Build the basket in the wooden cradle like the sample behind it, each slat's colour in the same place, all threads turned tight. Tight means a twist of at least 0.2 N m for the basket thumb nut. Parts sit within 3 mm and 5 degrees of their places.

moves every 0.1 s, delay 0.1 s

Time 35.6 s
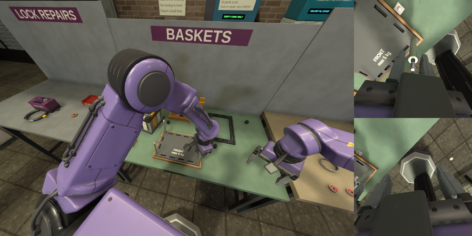C545 R582617295500600500567500426094e617537222 L531643327500600500532500405031e483524298

L500478500
L500487500
hold
hold
L500500500
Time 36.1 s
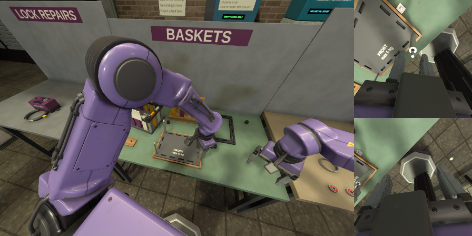C545 R582617295500600500567500426094e617537222 L531636327500600500532500405031e480521296

hold
L498499501500500500508
L490491503
L478483507
L461481513
L446485518
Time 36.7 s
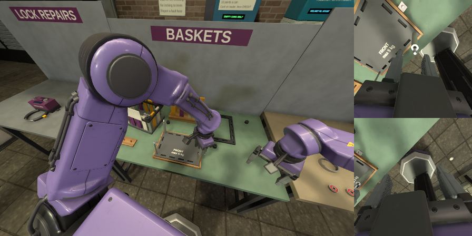C545 R582617295500600500567500426094e616537222 L526633329500600500532500405039e475518296

L436493522
L432498523
L431502523
L431503523
L431504523
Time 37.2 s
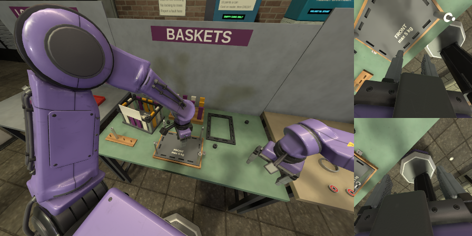C545 R582617295500600500567500426094e617537222 L501630338501600500532500405039e457514298

L431504523
L430505523
L430504523
L430505523
L431504523
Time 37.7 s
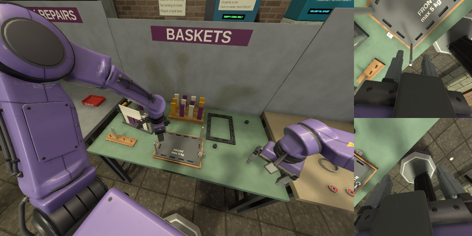C545 R582617295500600500567500426094e617537222 L473632347501600500531499405039e439515300

L431504524
L430504524
L430504524
L429504524
L430504524
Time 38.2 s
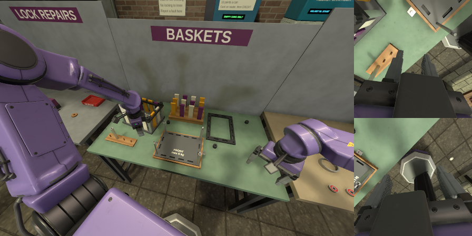C545 R582617295500600500567500426094e617537222 L444634357501600500531499405039e423520301

L430505523e481513505
L430505524e492512510
L430505524e496513513
L430505524e494516516
L433507523e487521515
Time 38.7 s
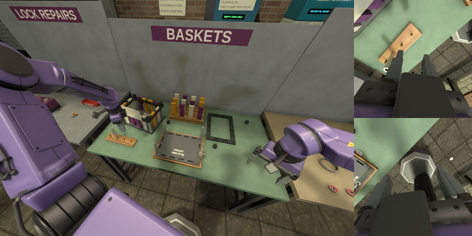C545 R582617295500600500567500426094e617537222 L416636367501600500532499405039e417526305

L442511520
L454514515
L472511509
hold
L496501502
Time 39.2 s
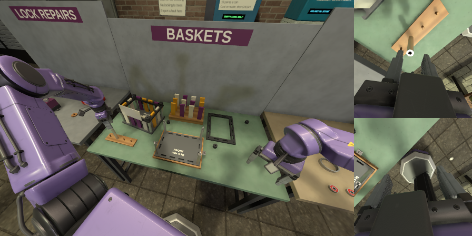C545 R582617295500600500567500426094e617537222 L397640373501600499532499405039e412533309

hold
hold
hold
L500500500e508497504
Le521495510
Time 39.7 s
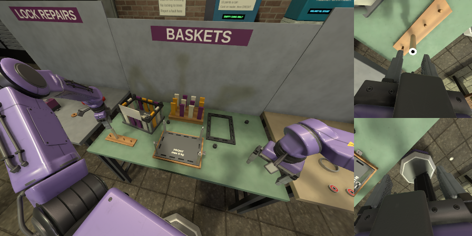C545 R582617295500600500567500426094e617537222 L396640374500600500532500405039e412534309

Le533494516
Le539495519
Le541498520
Le542502520
Le542506520
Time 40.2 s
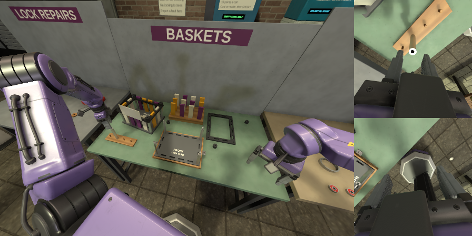C545 R582617295500600500567500426094e616537222 L396640374500600500532500405039e423532315

Le542509519
Le542513519
Le541517518
Le541521518
Le540525517
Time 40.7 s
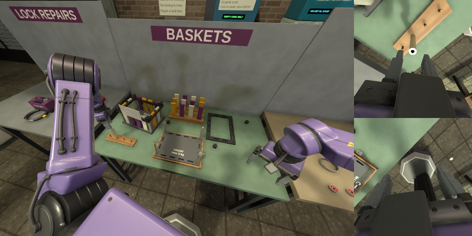C545 R582617295500600500567500426094e617537222 L396640373500600500532500405039e444538324

Le539529516
Le534531514
hold
hold
hold
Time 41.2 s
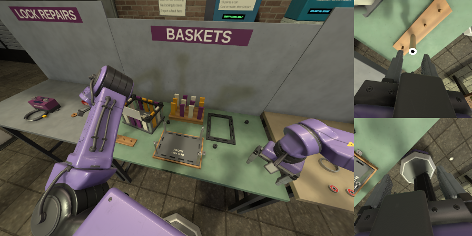C545 R582617295500600500567500426094e616537222 L396640373500600500531500405039e456547329

hold
hold
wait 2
L500500499
L498499495498499500500
L496499490496497499500e490492497
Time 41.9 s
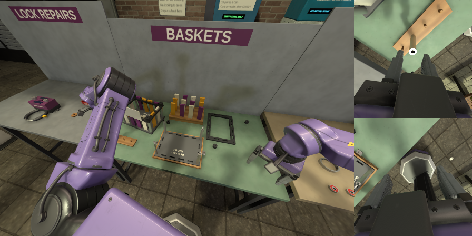C545 R582617295500600500567500426094e617537222 L396640374500600500532500405039e456547329

L494499484494495498500e480486495
L493499480493494497500e471479491
L493499476491494497500e465477488
L493500476491495497500e459476485
L495500478491496498500e454476481
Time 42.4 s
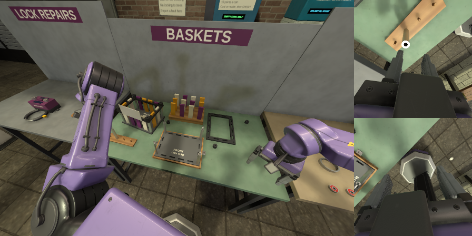C545 R582617295500600500567500426094e617537222 L393640366504599491538490408039e444540325

L497500482492498498500e450478477
L499500489495500499500e449482475
L500500496498503500500e448487473
L502499505501504501500e450492472
L504498513505505502500e452497473
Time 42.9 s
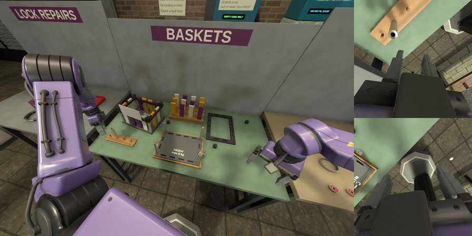C545 R582617295500600500567500426094e617537222 L392640361506598483540482410039e428533318

L505496520508505503500e457501475
L506494524510505503500e462504477
L506493525510505503500e468506481
L506492524510504502500e474507485
L505493520508503502500e481506489
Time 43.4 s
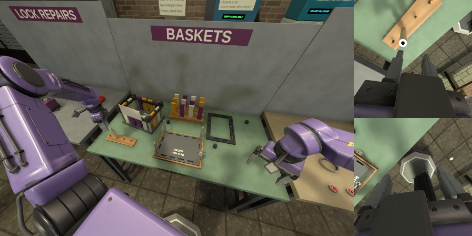C545 R582617295500600500567500426094e617537222 L394638369502600493533493406039e408534306

L503495514506501501500e488504493
Le494502496
hold
hold
hold
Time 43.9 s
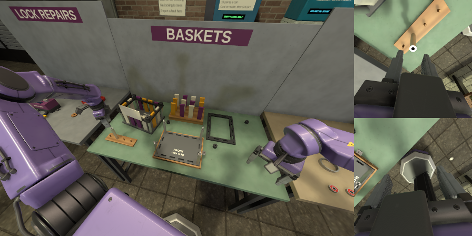C545 R582617295500600500567500426094e617537222 L396637374500600500532500405039e405535304

L500510500e503503506
L501521500e506506512
L501533500
L501538500500500501500
L500537500
L499530500
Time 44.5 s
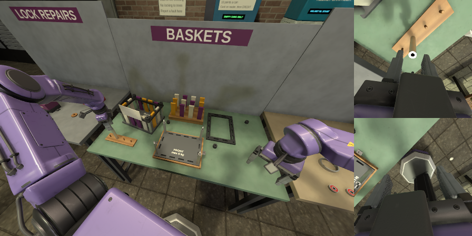C545 R582617295500600500567500426094e617537222 L396647374500600500532500405039e406540310

L500518500
L500508499
hold
hold
L500500500
